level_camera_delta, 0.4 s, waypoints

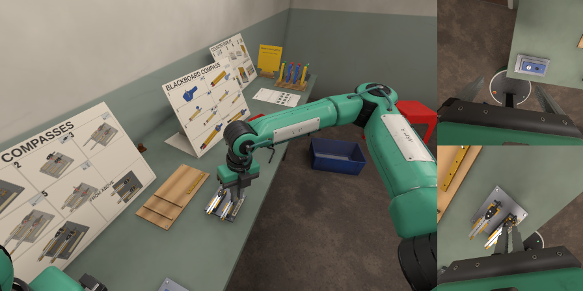R 56 531 440, 0 100 -4, 91 1 42, 9. L -166 341 42, 0 100 0, 46 0 89, 110. Base. Camera 579, 0 61 79, 100 0 0

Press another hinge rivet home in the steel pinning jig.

R499494502504500500501 L499500500500500500500 B500500500
